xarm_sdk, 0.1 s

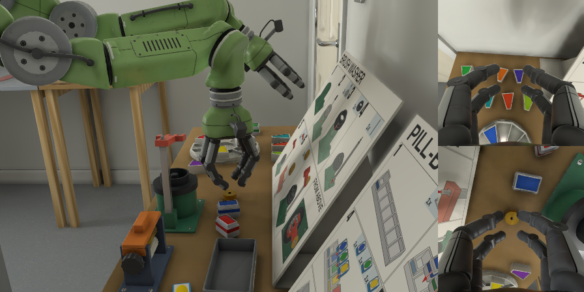R 523 58 846, 0 0 -100, -91 -41 0, 18, tips 18 -17 147, 18 17 146, -18 17 146, -18 -17 146. L 654 314 969, 71 3 -70, 5 -100 0, 34, tips 18 25 147, 18 -25 146, -18 -25 146, -18 25 146. Base. Camera 611 -721 1197, -13 93 -34, 99 12 -5
right.set_servo_cartesian([522.6, 57.7, 845.6, -179.9, -0.2, -65.5])
right.set_gripper_position(121)
right.move_thumb(18.4, -17.4, 146.5)
right.move_index(18.4, 16.5, 146.1)
right.move_middle(-18.4, 16.5, 146.3)
right.move_ring(-18.4, -16.8, 146.2)
left.set_servo_cartesian([653.9, 313.6, 969.2, 179.9, -45.3, 2.9])
left.set_gripper_position(229)
left.move_thumb(18.2, 25.0, 146.8)
left.move_index(18.4, -25.0, 146.4)
left.move_middle(-18.4, -24.8, 146.3)
left.move_ring(-18.4, 25.1, 146.4)
base.move(0.0, 0.0, 0.0)

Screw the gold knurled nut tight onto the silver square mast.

right.set_servo_cartesian([521.5, 58.0, 832.8, -179.9, -0.2, -65.5])
right.set_gripper_position(141)
right.move_thumb(18.4, -18.1, 146.9)
right.move_index(18.4, 18.5, 146.5)
right.move_middle(-18.4, 18.3, 147.2)
right.move_ring(-18.4, -18.6, 147.1)
left.set_servo_cartesian([654.0, 313.6, 969.1, 179.9, -45.3, 2.9])
left.move_index(18.4, -25.2, 146.3)
left.move_middle(-18.4, -25.5, 146.3)
left.move_ring(-18.4, 25.3, 146.3)
base.move(-0.1, 0.0, 0.0)
